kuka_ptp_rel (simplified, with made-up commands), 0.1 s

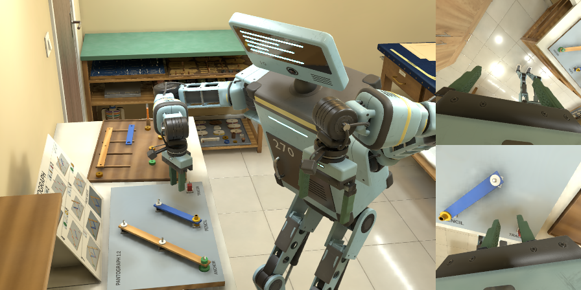R joints 96 55 -76 124 83 -95 67, 403 -237 87, 0 0 -100, 1 -100 0, 37. L joints 1 132 34 85 128 -99 18, 452 418 389, 0 0 -100, 0 -100 0, 110. Torso joints 445. Base. Camera 1245 1063 1067, -54 -70 -47, -79 61 1

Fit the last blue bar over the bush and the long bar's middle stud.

R: PTP_REL {A1 -0.65, A2 4.84, A3 0.56, A4 0.87, A5 0.32, A6 0.89, A7 -6.43}
